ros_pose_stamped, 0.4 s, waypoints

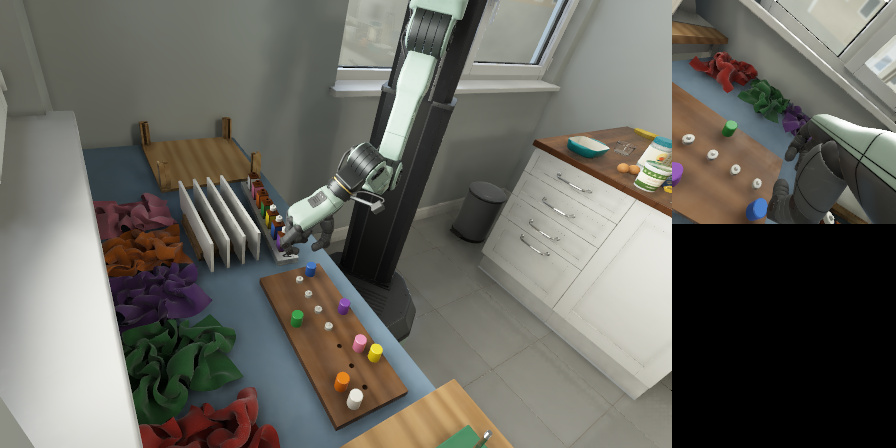R 606 -78 110, 2 -4 -100, 76 -65 4, 18, tips 22 30 129, 23 82 130, 8 52 89, -13 49 80. Base. Camera 1262 152 709, -79 -20 -58, -36 92 17
pose: {position: {x: 0.6064, y: -0.0776, z: 0.1101}, orientation: {x: 0.909, y: 0.416, z: 0.002, w: 0.022}}
gripper: {position: 0.0180}
thumb: {thumb_x: 0.0219, thumb_y: 0.0303, thumb_z: 0.1289}
index: {index_x: 0.0229, index_y: 0.0824, index_z: 0.1304}
middle: {middle_x: 0.0083, middle_y: 0.0523, middle_z: 0.0892}
ring: {ring_x: -0.0133, ring_y: 0.0485, ring_z: 0.0798}
base: {forward: 0.0000, left: 0.0000, turn_left: 0.000}

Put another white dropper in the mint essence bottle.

pose: {position: {x: 0.6936, y: 0.0222, z: 0.0820}, orientation: {x: 0.931, y: 0.363, z: 0.007, w: 0.025}}
thumb: {thumb_x: 0.0223, thumb_y: 0.0299, thumb_z: 0.1289}
index: {index_x: 0.0230, index_y: 0.0821, index_z: 0.1301}
middle: {middle_x: 0.0084, middle_y: 0.0524, middle_z: 0.0890}
ring: {ring_x: -0.0133, ring_y: 0.0486, ring_z: 0.0792}
